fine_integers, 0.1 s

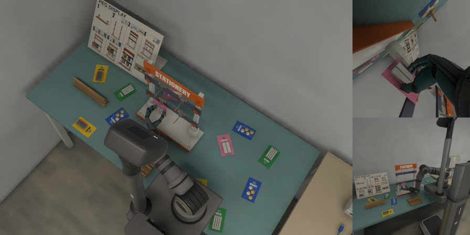R 365 393 868, 100 1 5, -1 100 0, 39, tips 13 13 105, 20 65 105, 6 65 105. Base. Camera -258 -96 2453, 37 23 -90, 59 -80 4
36544,39338,86774,-68,15227,72,3933,1289,1291,10451,2027,6478,10538,557,6489,10549,0,0,0

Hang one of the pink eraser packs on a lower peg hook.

32747,38668,87721,384,16027,-920,4493,1289,944,10451,2027,6874,10538,556,6885,10549,12,-21,0
